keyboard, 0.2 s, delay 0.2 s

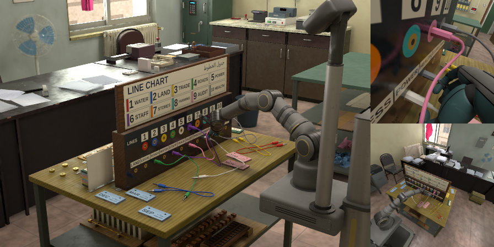R 119 861 2306, -41 85 33, 61 -1 79, 20, tips 15 17 90, 14 61 91, 6 37 63. Base. Camera 942, 0 32 95, 100 1 0

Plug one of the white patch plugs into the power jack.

> d27 r5 s29 q2 x4
